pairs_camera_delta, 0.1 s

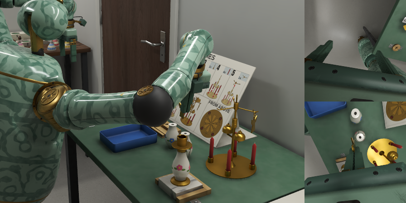R 100 20 1258, -11 85 52, 89 -15 44, 2. L -355 -192 1757, -1 94 35, 54 30 -79, 110. Base. Camera 636, 1 -94 -35

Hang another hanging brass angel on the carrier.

R: position x=+34 y=+8 z=-38 rotation rx=-0.7 ry=+0.6 rz=-0.2 grip=-2 | L: position x=+0 y=+0 z=+0 rotation rx=+0.1 ry=+0.0 rz=+0.0 | base forward=+0 left=+0 turn_left=+0.0
